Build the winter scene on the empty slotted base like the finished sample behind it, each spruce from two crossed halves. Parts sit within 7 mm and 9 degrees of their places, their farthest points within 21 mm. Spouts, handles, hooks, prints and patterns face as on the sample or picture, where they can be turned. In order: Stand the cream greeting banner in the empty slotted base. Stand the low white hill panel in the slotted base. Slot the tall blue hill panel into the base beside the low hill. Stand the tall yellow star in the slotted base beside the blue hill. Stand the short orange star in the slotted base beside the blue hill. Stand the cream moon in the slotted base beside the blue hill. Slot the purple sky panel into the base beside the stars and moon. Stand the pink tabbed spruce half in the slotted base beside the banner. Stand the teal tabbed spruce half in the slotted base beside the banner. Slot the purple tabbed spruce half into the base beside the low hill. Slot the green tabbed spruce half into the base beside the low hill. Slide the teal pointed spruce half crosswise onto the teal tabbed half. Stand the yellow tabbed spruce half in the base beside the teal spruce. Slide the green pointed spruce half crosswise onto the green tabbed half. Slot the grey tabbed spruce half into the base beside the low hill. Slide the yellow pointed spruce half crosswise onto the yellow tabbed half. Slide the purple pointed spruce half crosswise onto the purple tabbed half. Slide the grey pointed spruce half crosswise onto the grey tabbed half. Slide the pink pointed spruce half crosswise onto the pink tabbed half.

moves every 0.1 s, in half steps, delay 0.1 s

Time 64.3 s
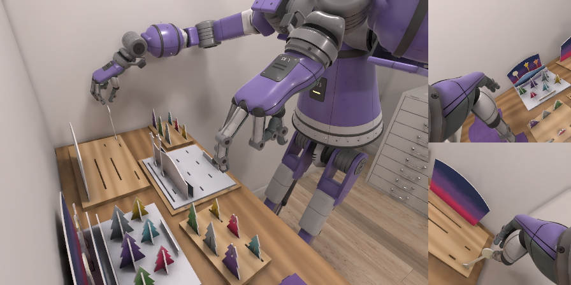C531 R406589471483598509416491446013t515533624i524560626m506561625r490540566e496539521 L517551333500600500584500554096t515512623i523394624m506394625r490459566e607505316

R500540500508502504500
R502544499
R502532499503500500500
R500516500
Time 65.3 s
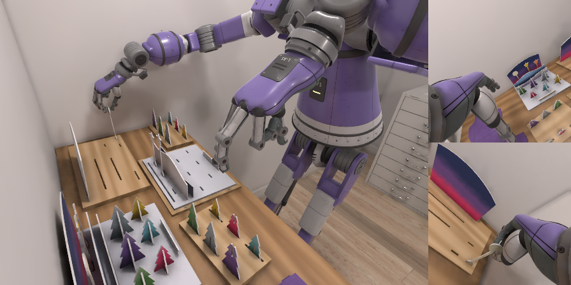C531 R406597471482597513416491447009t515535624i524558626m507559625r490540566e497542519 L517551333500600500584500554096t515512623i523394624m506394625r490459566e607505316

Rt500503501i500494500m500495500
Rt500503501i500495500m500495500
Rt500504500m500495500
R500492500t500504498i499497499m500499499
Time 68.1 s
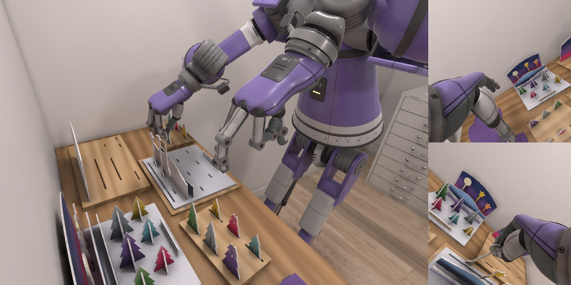C531 R472582399481597513416490446000t515539624i524551625m507553625r490542556e493563476 L517551333500600500584500554096t515512623i523394624m506394625r490459566e607506315

R512520493499498498500
R503512498
hold
hold
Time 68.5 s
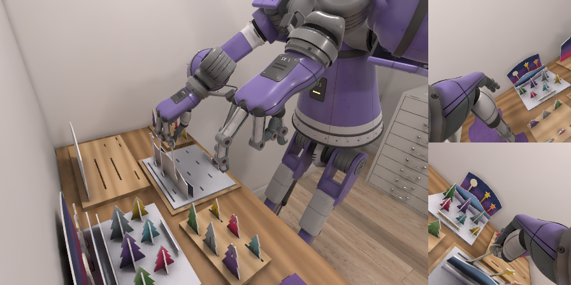C531 R475586397481597512417491445000t515539624i524551625m507553625r490542556e494564476 L517551333500600500584500554096t515512623i523394624m506394625r490459566e607506316

hold
R499500498499510506500
R499502498499516508500
R499502498498512507500
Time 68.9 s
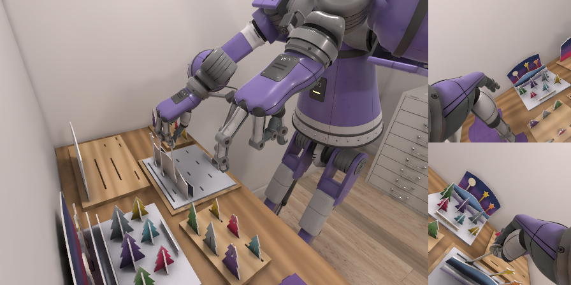C531 R475586397479597513414488451000t515539624i524551625m507553625r490542556e495565475 L517551333500600500584500554096t515512623i523394624m506394625r490459566e607506316

R499500498
R500500500500502500500
R500500500
hold
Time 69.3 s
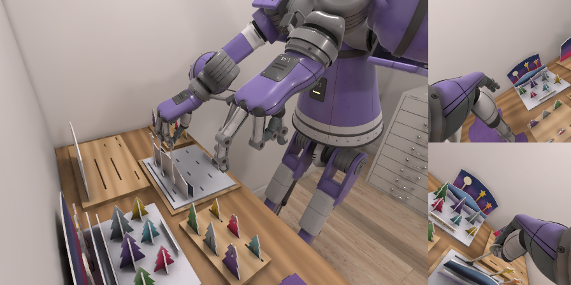C531 R475586397478597513413487453000t515539624i524551625m507553625r490542556e495565474 L517551333500600500584500554096t515512623i523394624m506394625r490459566e607506316

hold
R500508500500498500500
R500518500500496500500
R500530500
R500534500e503504510
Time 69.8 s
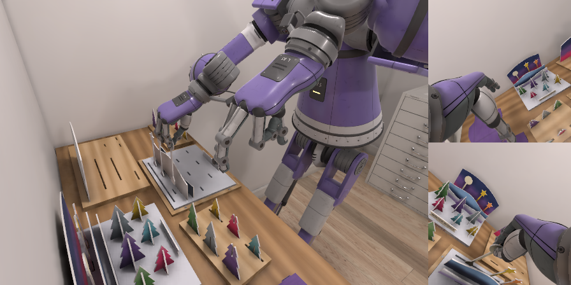C531 R475588397478597513414487451000t515539624i524551625m507553625r490542556e496566475 L517551333500600500584500554096t515512623i523394624m506394625r490459566e607506316

R500532500
R500526500
R500522500
R501520502
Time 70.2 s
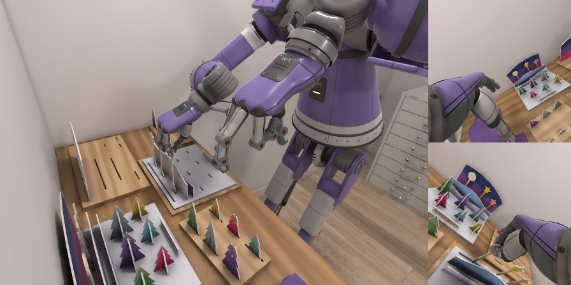C531 R475594397478597513414487451000t515539624i524551625m507553625r490542556e497567477 L517551333500600500584500554096t515512623i523394624m506394625r490459566e607506315

R500520500
R500520500
R500514500
hold
